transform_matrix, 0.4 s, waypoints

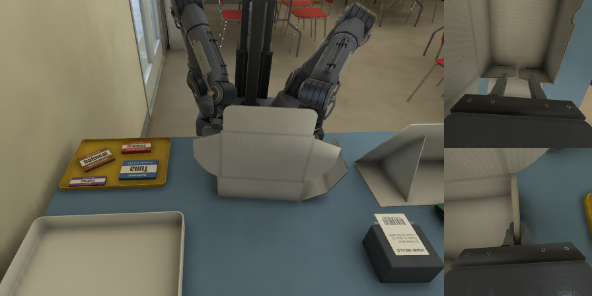R 489 -84 44, 44 3 -90, 4 -100 -1, 10. L 486 156 89, 0 0 -100, -100 -4 0, 45. Base. Camera 1157 -13 665, -77 -8 -63, -11 99 1
right matrix: 0.895 0.040 0.444 0.489 0.032 -0.999 0.026 -0.084 0.444 -0.009 -0.896 0.044; gripper: 0.010
left matrix: 0.041 -0.999 0.001 0.486 -0.999 -0.041 -0.004 0.156 0.004 -0.001 -1.000 0.089; gripper: 0.045
base: 0.000 0.000 0.000

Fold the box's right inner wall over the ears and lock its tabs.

right matrix: 0.898 0.039 0.438 0.490 0.034 -0.999 0.019 -0.087 0.439 -0.002 -0.899 0.017; gripper: 0.008
left matrix: 0.042 -0.999 -0.006 0.485 -0.999 -0.042 -0.003 0.155 0.003 0.006 -1.000 0.087; gripper: 0.046
